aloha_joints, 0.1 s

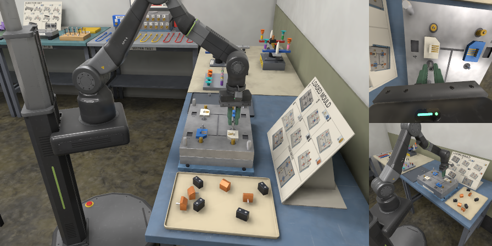R joints 23 49 74 0 57 80, 552 -283 124, 0 1 -100, -97 23 1, 14. Torso joints 505. Base. Camera 104 -1207 687, 23 84 -49, 96 -28 -2
[0.410, 0.847, 1.300, 0.006, 1.001, 1.391, 0.13, 0.505, 0.000, 0.000, 0.000]

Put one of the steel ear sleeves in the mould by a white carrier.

[0.409, 0.853, 1.294, 0.006, 1.000, 1.392, 0.00, 0.504, 0.000, 0.000, 0.000]
